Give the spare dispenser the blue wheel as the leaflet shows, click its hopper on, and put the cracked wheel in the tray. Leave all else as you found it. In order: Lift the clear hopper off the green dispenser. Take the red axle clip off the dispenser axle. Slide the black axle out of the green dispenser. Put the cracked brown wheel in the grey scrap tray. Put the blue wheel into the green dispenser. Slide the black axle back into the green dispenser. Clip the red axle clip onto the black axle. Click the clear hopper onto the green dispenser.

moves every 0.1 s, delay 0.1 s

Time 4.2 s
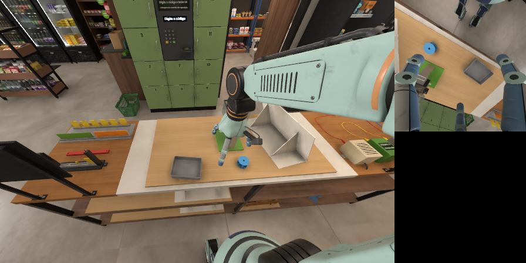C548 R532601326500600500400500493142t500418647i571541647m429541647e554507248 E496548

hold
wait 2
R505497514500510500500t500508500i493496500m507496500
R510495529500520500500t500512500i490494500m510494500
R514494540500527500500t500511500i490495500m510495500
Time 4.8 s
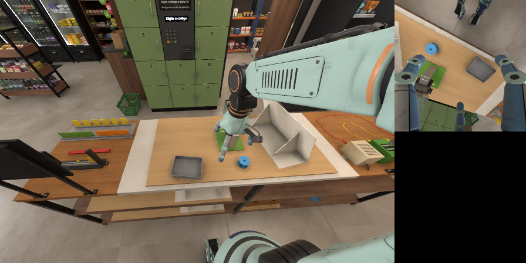C548 R534600332500600499400500508132t500426647i564537647m436537647e553507253 E496548

R516492547500531500500t500508499i491495499m509495499
R517491548500533500500t500506500i491495500m509495500
R517492548501534499500t500505500i491494500m509494500
R517492549501534499500t500506500i490494500m510494500
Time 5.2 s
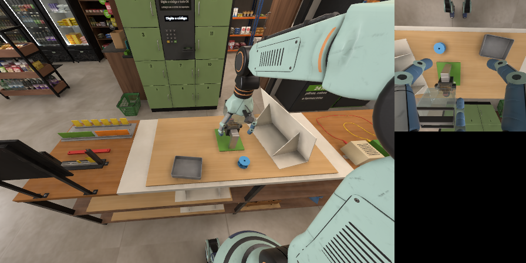C548 R541596352500600499416500554109t500435647i553531647m447531647e552511269 E496548

R516492549501533500500t500507500i490494500m510494500
R517492548501533500500t500508500i490494500m510494500
R517491548501533499500t500508500i490494500m510494500
R517491548501534499500t500508500i490494500m510494500
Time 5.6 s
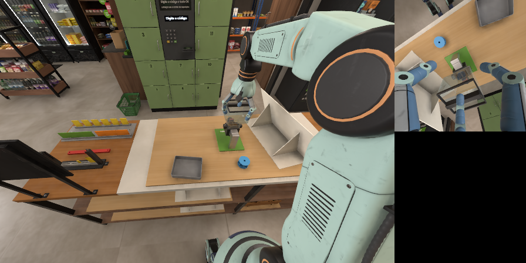C548 R548593373500600499452501588084t500445647i541523647m459523647e553520287 E496548

R516493547501533500500t500508500i489494500m511494500
R513498538501526500500t500508500i491495500m509495500
R509503527501518500500t500511500i495497500m505497500
R504503513501509500500t500512500i497498500m503498500
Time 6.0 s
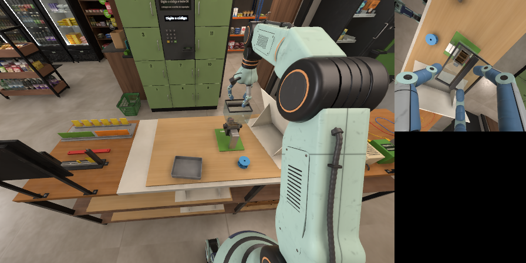C548 R554591389500600499487501599062t500454647i531518647m469518647e554529300 E496548

R501501503501503500500t500512500
Rt500508498i488493496m512493496
Rt500503500i499500500m501500500
R500502501t500501500
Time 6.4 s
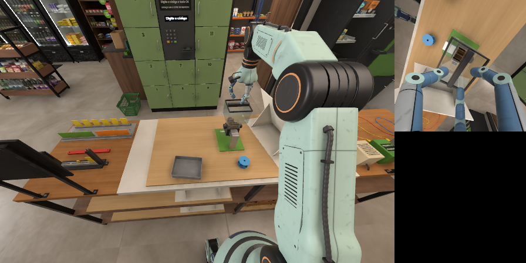C548 R554592391500600500493500600043t500467646i524514645m476514645e555532304 E496548

R500512501
R500522500
R500525500
R500521500
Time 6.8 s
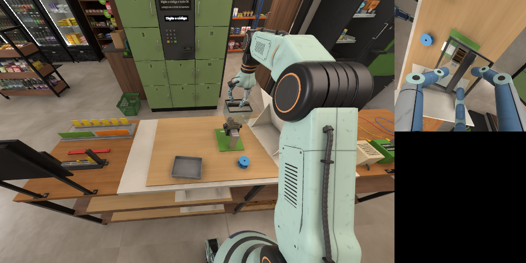C548 R554599391500600500493500600049t500467646i528516647m472516647e555532304 E496548

R500513500
hold
hold
hold
Rt500516502i491494502m510494502
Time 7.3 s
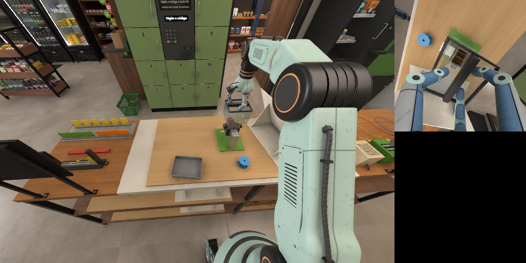C548 R554603391500600500493500600049t500467646i528516647m472516647e555532304 E496548

Rt500518500i487492499m513492499
Rt500520498i485491498m515491498
Rt500522493i484491494m516490494
Rt500524491i484491494m516491494
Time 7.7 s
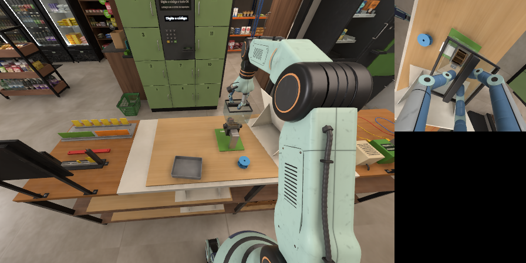C548 R554603391500600500493500600020t500484647i516510647m484510647e555532304 E496548

Rt500526488i484489492m516489492
Rt500527485i486487492m514487492
Rt500529482i490487494m511486493
Rt500529481i491486494m510486493
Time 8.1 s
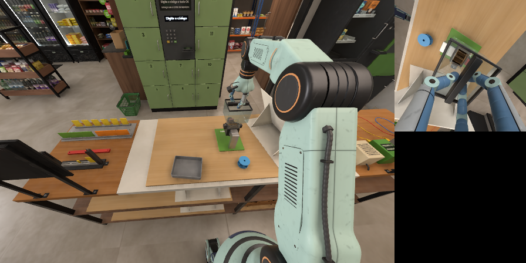C548 R554602391500600500493500600014t500489647i512513647m488513647e555532304 E496548

Ri492485494m509485494
hold
hold
R500497500
R500492500
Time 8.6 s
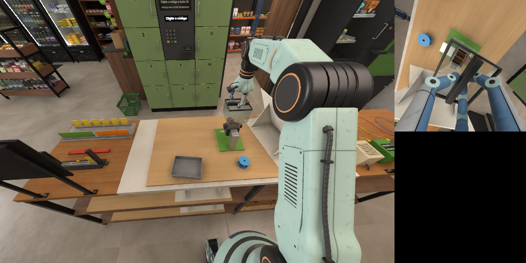C548 R554602391500600500493500600015t500491647i512514647m488514647e555532304 E496548

R500487501
R500483500
R500479499
R500476500
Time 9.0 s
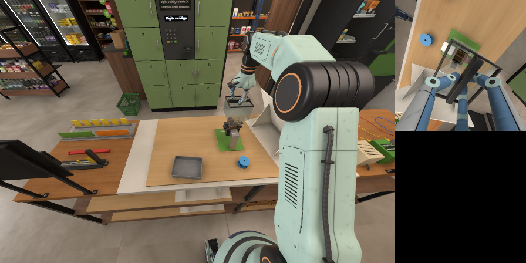C548 R554595391500600500492500600015t500491647i512515647m488515648e555532303 E496548

R500484500
hold
hold
hold
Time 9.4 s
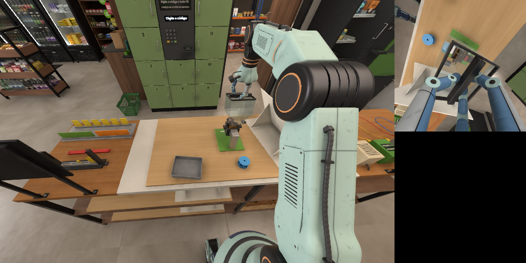C548 R554591391500600500492500600015t500492646i512515647m488515648e555532304 E496548

R500485500
R496473500
R480476498
R461490497
